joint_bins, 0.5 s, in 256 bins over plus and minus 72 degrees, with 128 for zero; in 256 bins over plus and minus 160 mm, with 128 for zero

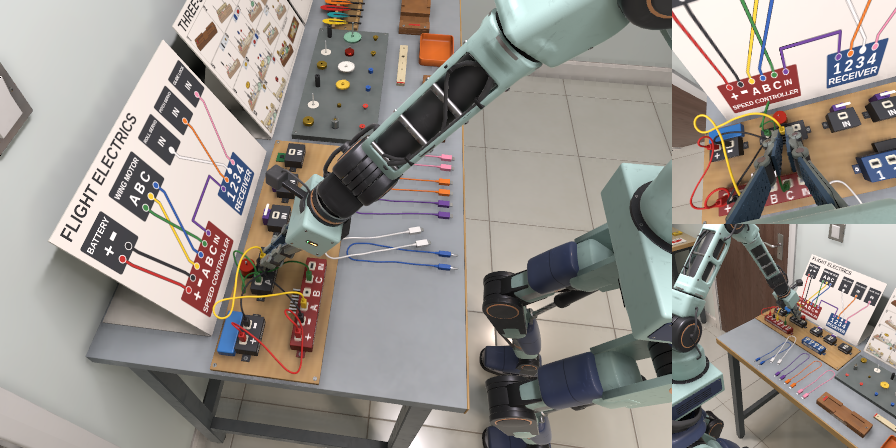R joints -16 40 -8 108 -51 1 62, 645 73 72, 53 0 -85, 0 -100 0, 8. Torso joints 358. Base. Camera 478 473 764, 8 -57 -82, -99 -13 -1

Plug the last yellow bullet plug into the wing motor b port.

130 128 130 127 128 130 127 0 128 128 128 128
